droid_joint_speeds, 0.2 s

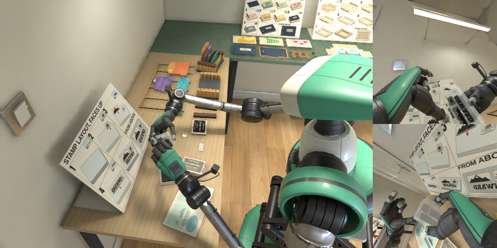R joints 68 12 -31 60 99 -78 28, 604 44 135, -62 77 -17, 77 55 -31, 56, tips 15 12 124, 23 82 125, 6 83 125, -10 43 56, -22 42 51. L joints 15 25 -11 124 17 -5 28, 581 111 189, 79 -56 -25, -38 -11 -92, 72, tips 15 12 123, 16 -106 123, 6 -43 74, -10 -40 66, -21 -39 60. Torso joints 144. Base. Camera 262 630 878, 28 -66 -70, -92 -39 0

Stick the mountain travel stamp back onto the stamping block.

[-0.10, -0.12, 0.20, -0.17, 0.30, -0.03, 0.22, 0.57, 0.000, 0.000, 0.000, 0.000, 0.000, 0.000, 0.000, 0.000, 0.000, 0.000, 0.000, 0.000, 0.000, 0.000, 0.000, -0.14, -0.11, -0.06, 0.01, -0.09, 0.10, -0.08, 0.26, 0.000, 0.000, 0.000, 0.000, 0.000, 0.000, 0.000, 0.000, 0.000, 0.000, 0.000, 0.000, 0.000, 0.000, 0.000, 0.000, 0.000, 0.000, 0.00]
